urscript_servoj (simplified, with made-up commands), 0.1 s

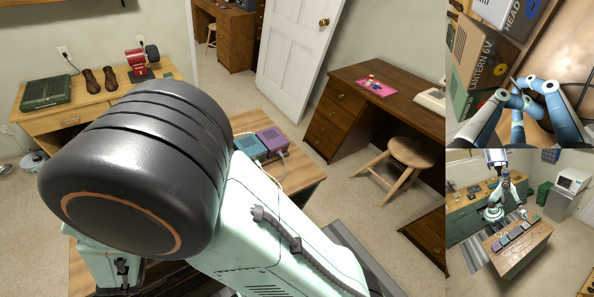R joints -55 31 128 -106 42 -28, 367 310 906, 68 -1 -73, -73 -2 -68, 17, tips 0 28 102, 7 -2 141, -14 2 147. Torso joints 278. Base. Camera 43 177 1527, 60 -28 -75, -43 -90 0
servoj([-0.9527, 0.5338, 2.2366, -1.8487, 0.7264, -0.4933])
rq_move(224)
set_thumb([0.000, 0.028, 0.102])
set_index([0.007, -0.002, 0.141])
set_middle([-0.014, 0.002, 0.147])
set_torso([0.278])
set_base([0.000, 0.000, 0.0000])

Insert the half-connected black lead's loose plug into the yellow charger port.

servoj([-0.9456, 0.5100, 2.2377, -1.8491, 0.7203, -0.5273])
rq_move(251)
set_thumb([0.000, 0.028, 0.101])
set_index([-0.009, -0.004, 0.131])
set_middle([0.003, -0.001, 0.139])
